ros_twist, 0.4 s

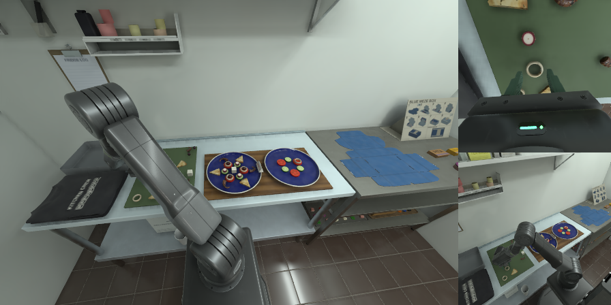R 466 356 52, 0 -1 -100, 1 -100 1, 50. Base. Head -7 42. Camera -85 -7 718, 74 -9 -67, -12 -99 0

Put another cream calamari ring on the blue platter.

twist: {linear: {x: -0.001, y: 0.003, z: -0.024}, angular: {x: 0.00, y: 0.00, z: 0.00}}
gripper: {position: 0.050}
cmd_vel: {linear: {x: 0.000, y: 0.000}, angular: {z: 0.000}}
head: {pan: 0.00, tilt: 0.00}
